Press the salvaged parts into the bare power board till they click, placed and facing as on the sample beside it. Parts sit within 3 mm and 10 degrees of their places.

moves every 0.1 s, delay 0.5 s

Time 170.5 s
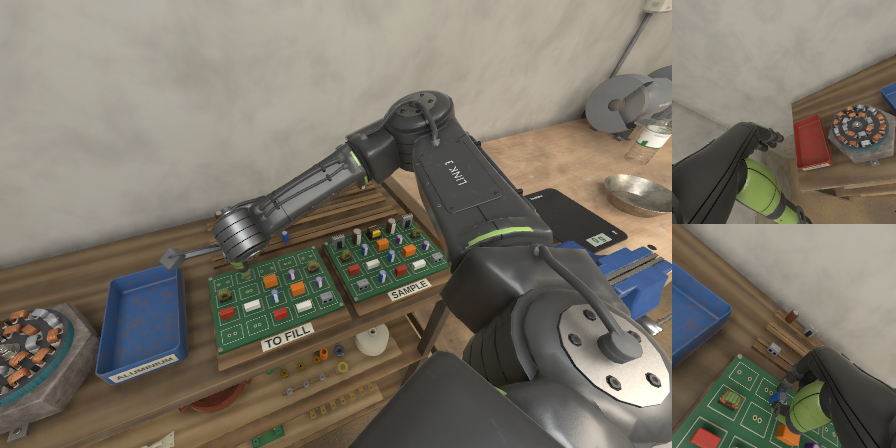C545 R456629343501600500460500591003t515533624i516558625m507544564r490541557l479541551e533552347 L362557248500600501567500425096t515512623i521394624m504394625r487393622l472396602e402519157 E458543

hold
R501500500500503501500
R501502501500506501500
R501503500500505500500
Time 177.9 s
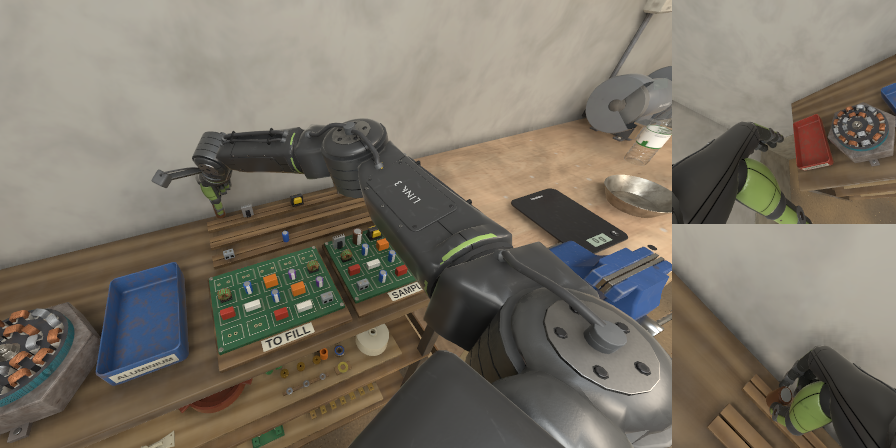C545 R428623390501600500435500576008t515531624i515564625m506543571r490540562l479539556e513559342 L362557247500600501567501425096t515512623i521394624m504394625r487393622l472396602e402519157 E458543

R515500474499452500500m500500497l500501498e490511497
R515500473498452500500m500501498r499501498e481506495
R515499473498452500500e475504493
R515500473499451500500e470502491
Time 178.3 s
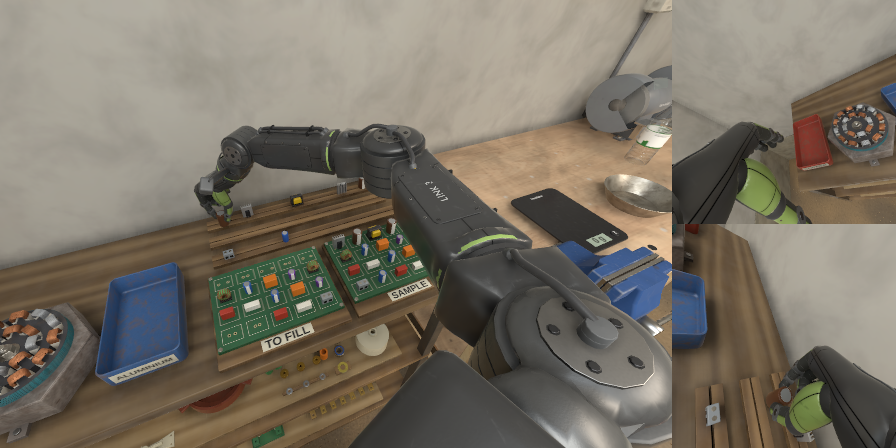C545 R433623380500600500403500525008t515531624i515564625m506544567r491540559l479540554e525564346 L362557247500600501567500425096t515512623i521394624m504394625r487393622l472396602e402520157 E458543

R515500473499451500500m500501499r500502499l500501499e467500489
R515499473499452499500e466498488
R516499473499452499500e470498488
R516500473499452499500e475498489
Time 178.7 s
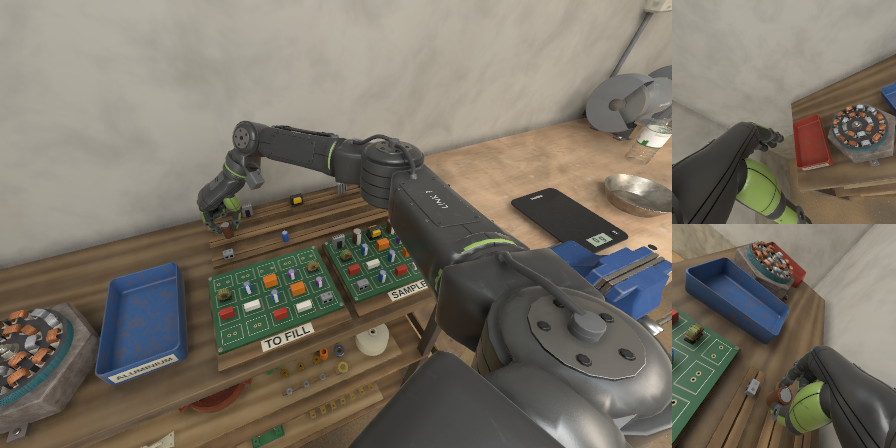C545 R439623370500600501410500457008t515531624i515564625m506544564r490541557l479541552e523569345 L362557247500600501567500425096t515512623i521394624m504394625r487393622l472396602e402519157 E458543

R515503475500456499500
R513506479500462499500
R510508485500471499500
R507507490500482499500
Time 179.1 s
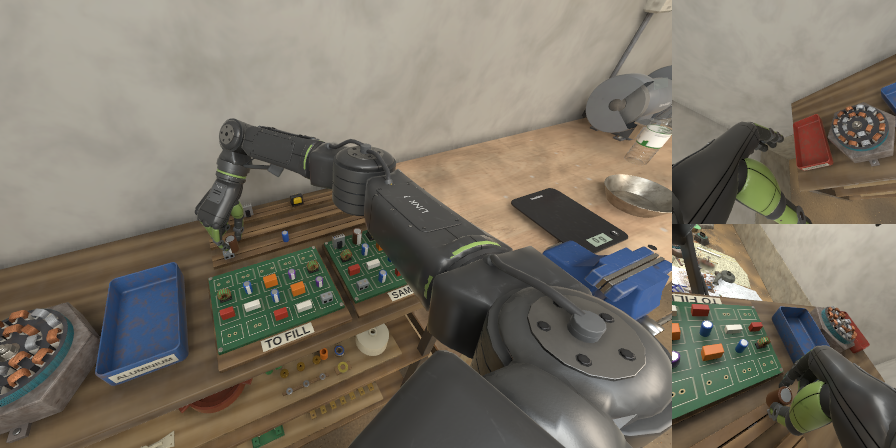C545 R445623360499600500460500408009t515531624i515564625m506545563r490543556l478542551e512569341 L362557247500600501567500425096t515512623i521394624m504394625r487393622l472396602e402519157 E458543

R504504494500491500500
R503501497499496500500
hold
hold
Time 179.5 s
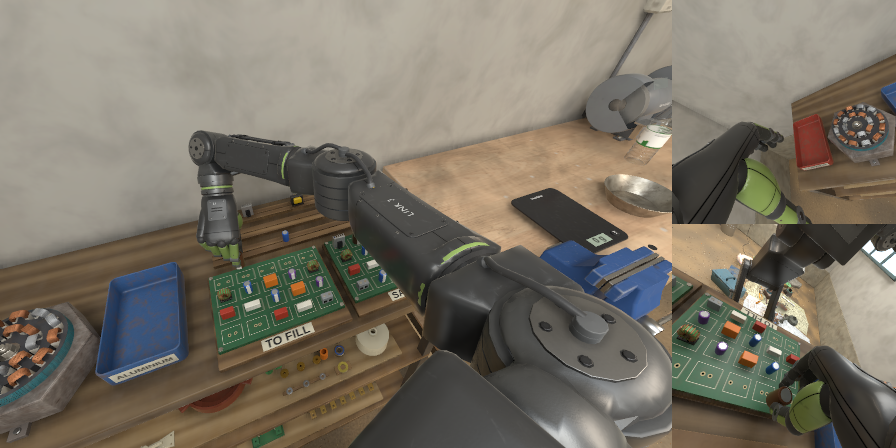C545 R451624350499600500524500403009t515531624i515564625m506545563r490543555l478542551e506569338 L362557247500600501567500425096t515512623i521394624m504394625r487393622l472396602e402519157 E458543

R501499500
R502501502500498500500
R503502504500496499500
R503503503500497499500
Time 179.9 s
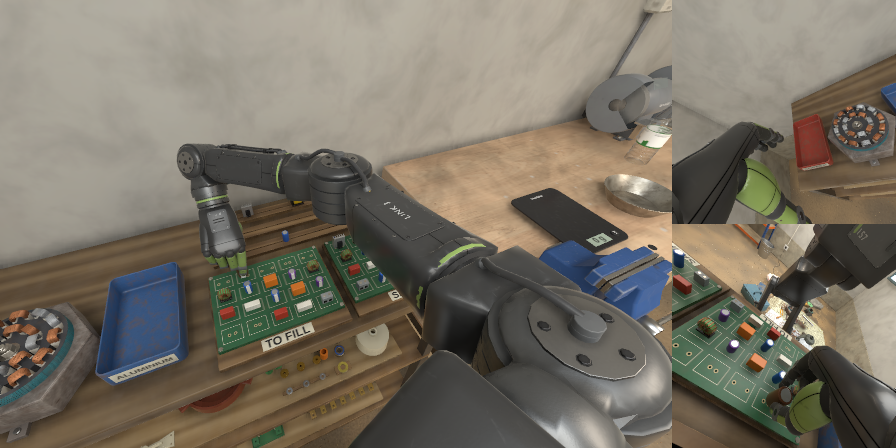C545 R453627347499600499541500409009t515531624i515564625m506545563r490543555l478542551e505570338 L362557248500600501567500425096t515512623i521394624m504394625r487393622l472396602e402519157 E458543

R502502501
R502504500
R502504499
R502503499
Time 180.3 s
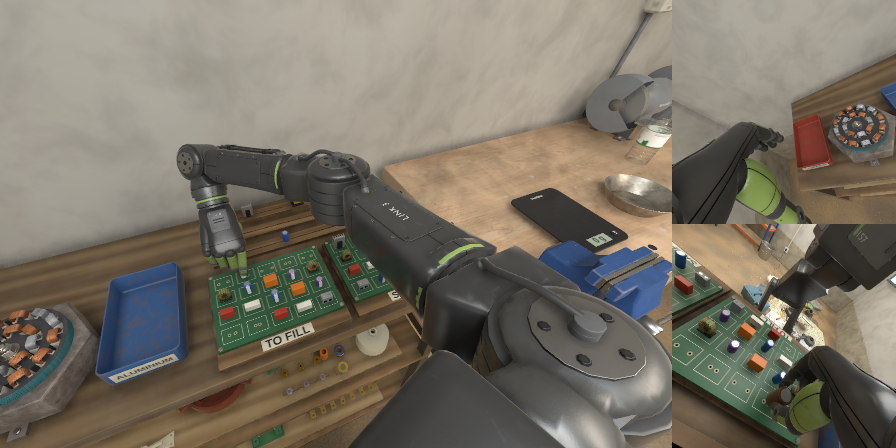C545 R453627347499600499542499409009t515531624i515564625m506545563r490543555l478542551e504570337 L362557248500600501567500425096t515512623i521394624m504394625r487393622l472396602e402519157 E458543

R502502500
hold
hold
R501502500499498500500t500517495i503484495r500500501l500500501
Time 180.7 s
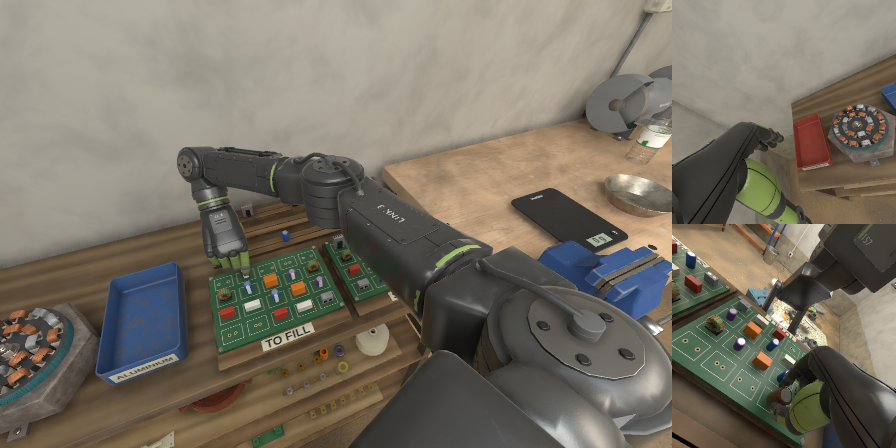C545 R453628348500600499545499411009t515531624i515564625m506545563r490543555l478542551e502571336 L362557248500600501567500425096t515512623i521394624m504394625r487393622l472396602e402519157 E458543

R501503500498497500500t502528489i505473489m500499501r500499501
R501505500t503534485i506468485
R501507500t503534484i506467484
R502509500m500501500r500501499
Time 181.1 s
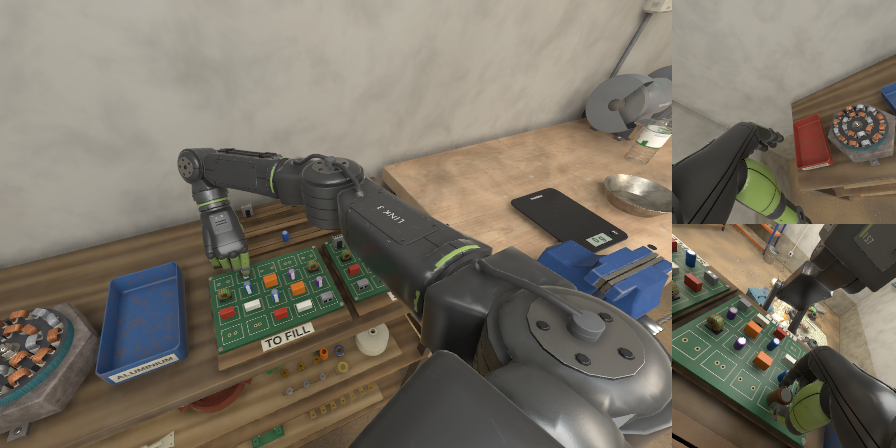C545 R453629348500600499545499411009t515531624i515564625m506545563r490543555l478542551e502571336 L362557248500600501567500425096t515512623i521394624m504394625r487393622l472396602e402519157 E458543

R502511500i506466484
R502512500t502532485
R502512499t503532485l501500499
R502510499
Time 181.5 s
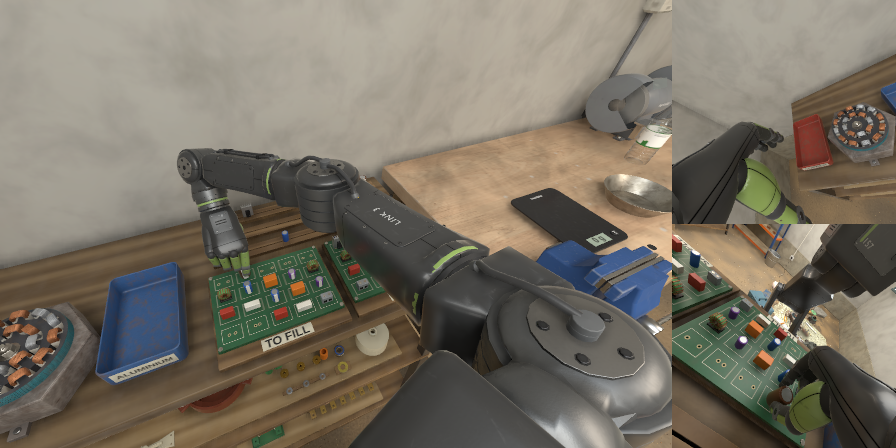C545 R453629349500600497547497412007t516532624i515564625m506544563r490543556l478542551e500571335 L362557248500600501567500425096t515512623i521394624m504394625r487393622l472396602e402519157 E458543

R502509499
R502506499
R502502499
R502502499
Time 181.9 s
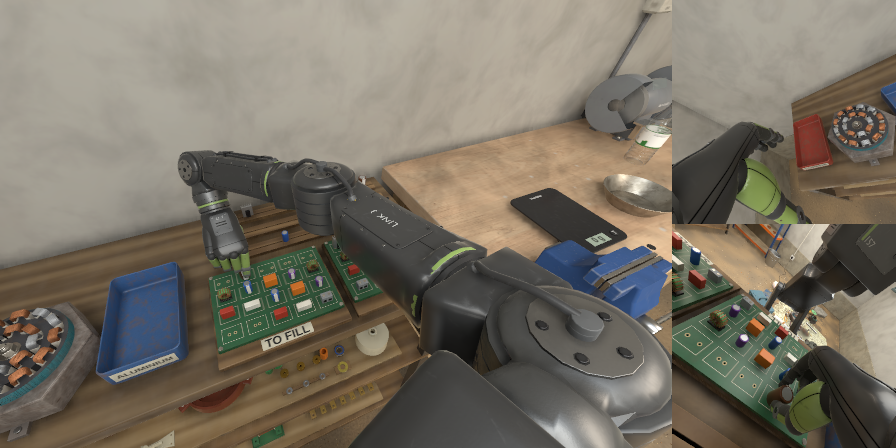C544 R452631349500600497547498412007t516533623i516564625m506545563r490543556l478542551e499572335 L362557248500600501567501425096t515512623i521394624m504394625r487393622l472396602e402519158 E458543

R502502499
hold
hold
Rt502526489i504474489
R502502499500499499500t500509497i501491497
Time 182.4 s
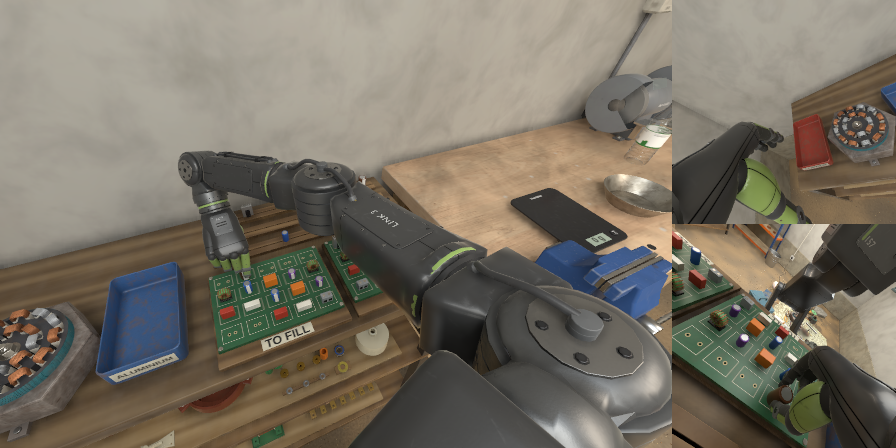C545 R452630349500600497547497412007t516533624i516564625m506545563r490543556l478542551e500572335 L362557248500600501567500425096t515512623i521394624m504394625r487393622l472396602e402519158 E458543

R502501499t500499500i500501500
Rt499497500i499503500
R502499499t500496500i500505500
R502497499t499493500i499506500m500499505r500498504l500499503
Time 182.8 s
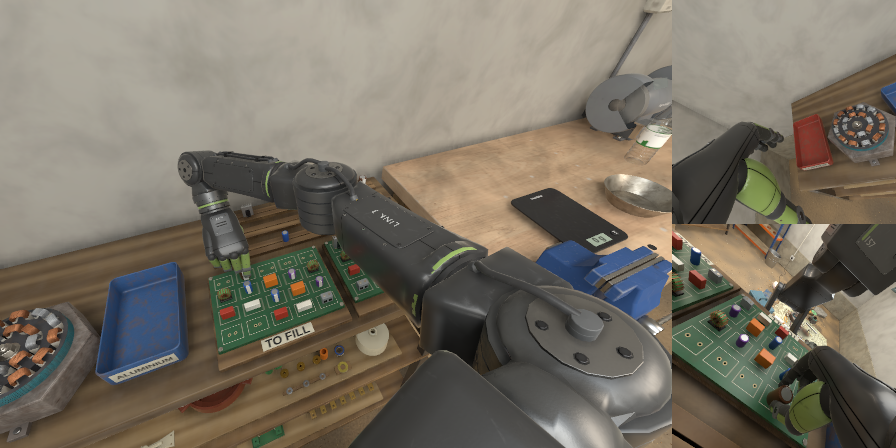C545 R453630349500600497547497412007t516532624i516564625m506545563r490543556l478542551e500572335 L362557248500600501567500425096t515512623i521394624m504394625r487393622l472396602e402519157 E458543

R502493499i499503500m500500506
R502489500500501500500i499500500m500500506r500498507l501498506
R504483504500505500500m500500505r500500504l500499503
R507478509500511501500m500500502r500500502e510487509
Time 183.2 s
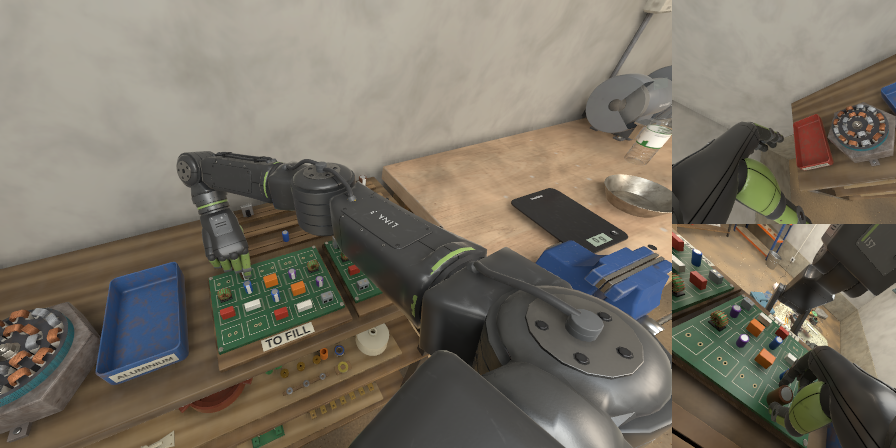C545 R453631349501600497548497412011t517530624i516567625m506545563r490543556l478542551e499572334 L362557248500600501567500425096t515512623i521394624m504394625r487393622l472396602e402519157 E458543

R514480517500520501500m500500502r500500502l500500502
R520486525500530500500m500500502
R525494533500539500500
R528498539501545500500r500500502l500500502
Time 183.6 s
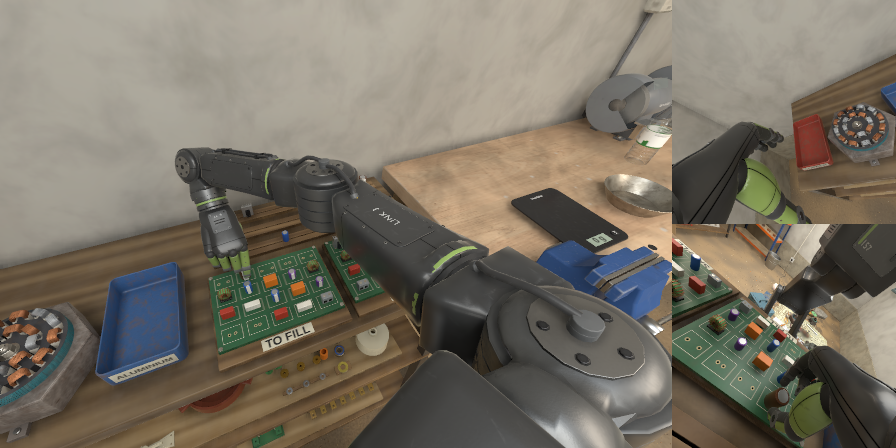C545 R453627349502600497547497412019t516524624i515570625m506545569r490541561l479540555e500571335 L362557247500600501567500425096t515512623i521394624m504394625r487393622l472396602e402519157 E458543

R530500541501548500500m500499501e550501514
R530500541501549500500e553500510
R530499540501549500500m500499501r500499501e551501508
R530499540500549500500m500500501e550501503
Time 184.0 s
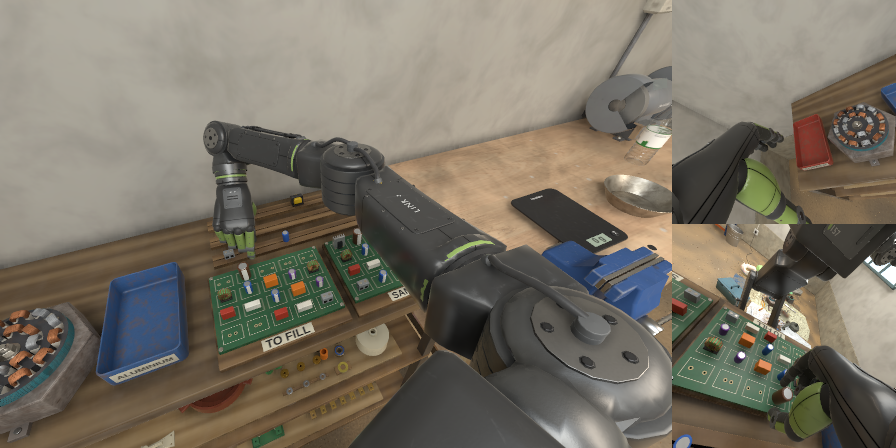C545 R459621357500600497513497401019t516523624i515570625m506544572r490541564l478540558e509567340 L362557248500600501567500425096t515512623i521394624m504394625r487393622l472396602e402519157 E458543

R530499541501549500500e549499499
R529499541501549500500e544499497
R529499540501548500500e540495495
R529499540501548500500
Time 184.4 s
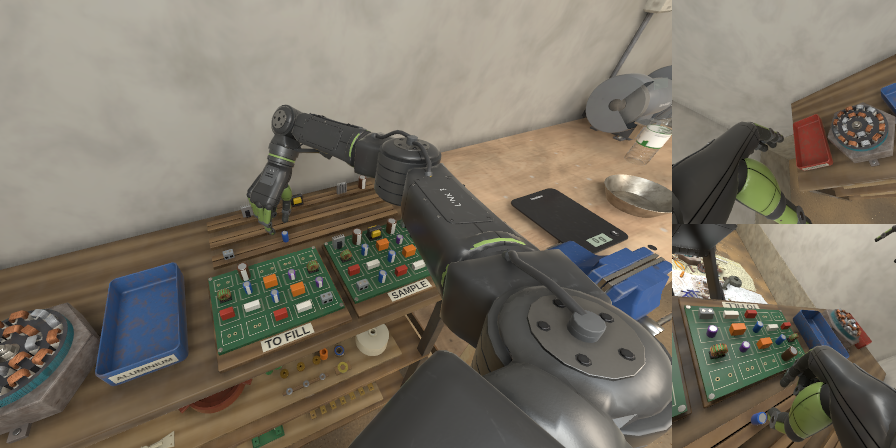C545 R470621375499600498445498417018t516523624i515570625m506543573r490541565l478540559e530568346 L362557247500600501567500425096t515512623i521394624m504394625r487393622l472396602e402520157 E458543

R528499541501549500500
R528499541501549499500
R528502540501549499500
R527505539501547500500
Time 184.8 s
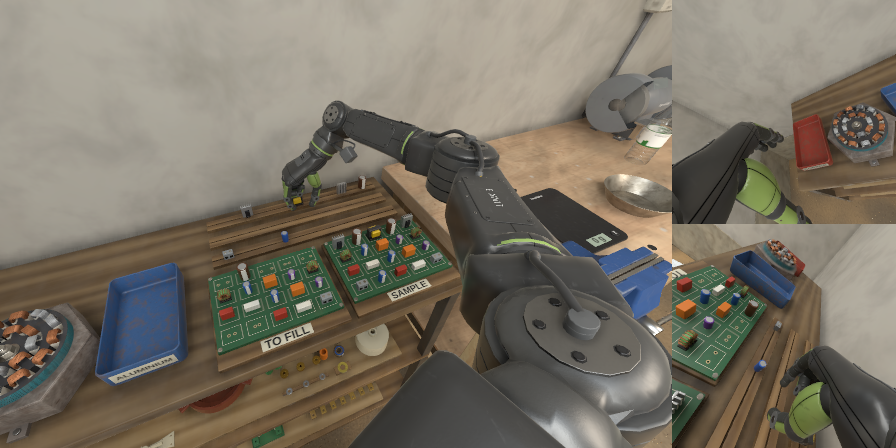C545 R482621393499600499403499475018t516523624i515570625m506543574r490540566l478540559e551568346 L362557248500600501567501425096t515512623i521394624m504394625r487393622l472396602e402520157 E458543

R524510535501542500500e494495502
R519513529501535499500
R513511520501525499500
R508508511501515499500
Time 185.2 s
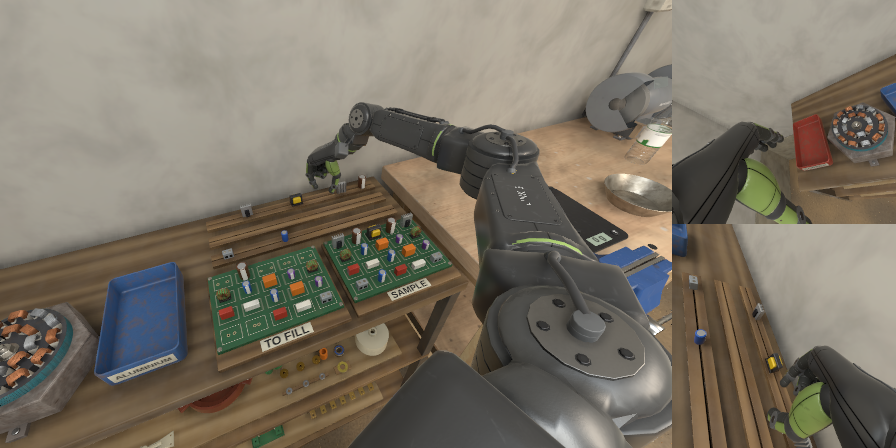C545 R495621411499600499411500546018t516523624i515570625m506543574r490540566l478540559e563565344 L362557248500600501567500425096t515512623i521394624m504394625r487393622l472396602e402519157 E458543

R504504505501507499500
hold
hold
hold
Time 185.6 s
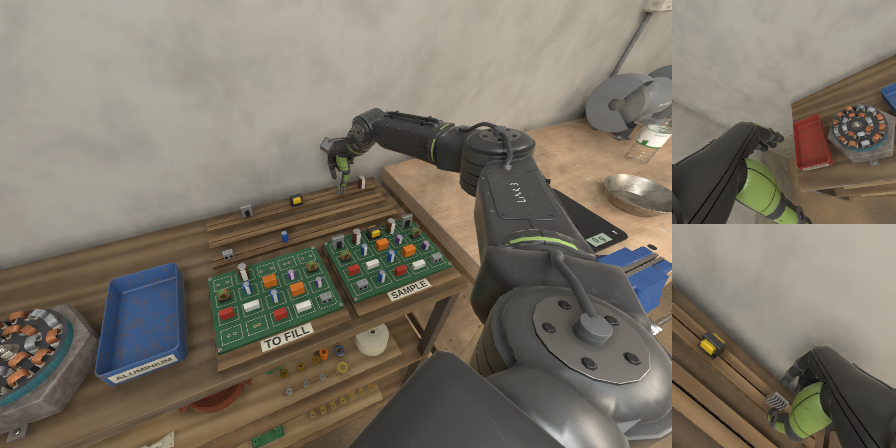C545 R504626425499600500451500587018t516523624i515570625m506543574r490540566l478540559e562563345 L362557248500600501567500425096t515512623i521394624m504394625r487393622l472396602e402519157 E458543

hold
hold
R500498498
R499498498
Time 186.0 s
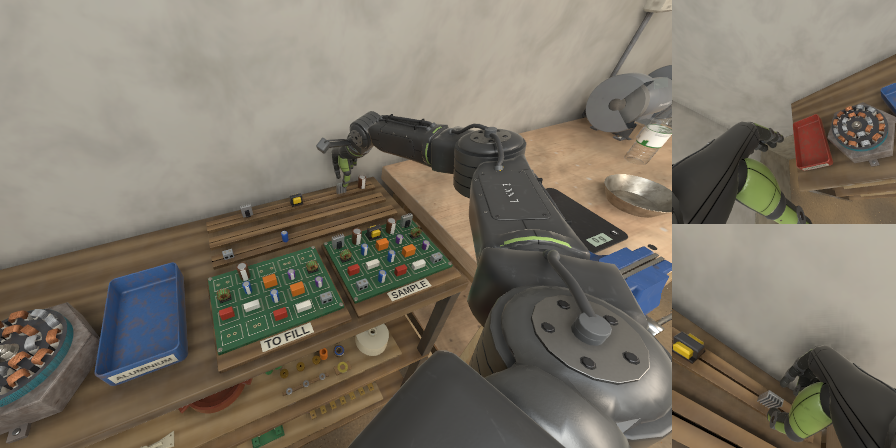C545 R505628428499600500460499592018t516523624i515570625m506543574r490540566l478540559e559564345 L362557248500600501567500425096t515512623i521394624m504394625r487393622l472396602e402519157 E458543

hold
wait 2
R501502499t499503500i500496500
R501505499499500500500
R501506499i500496500
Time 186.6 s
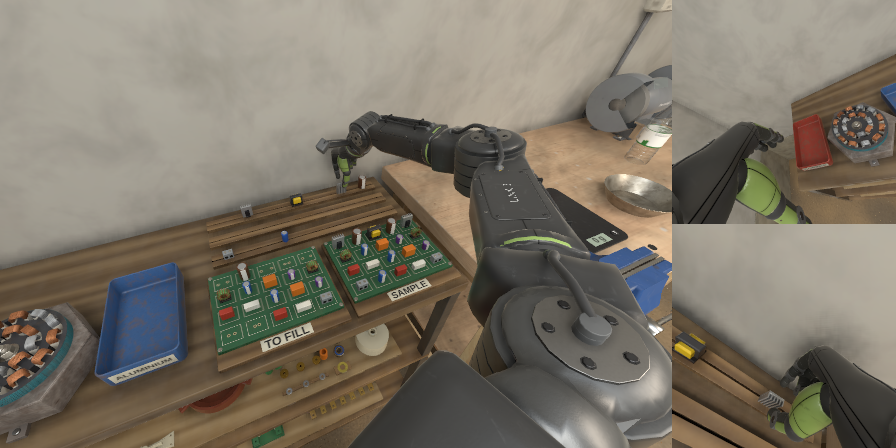C545 R505628428500600500459499591018t516523624i515570625m506543574r490540566l478540559e559564345 L362557248500600501567500425096t515512623i521394624m504394625r487393622l472396602e402519157 E458543

R500505499t500503500i500496500
R500503499i500496500
Rt500503500i500496500
Rt500503500i500495500
hold
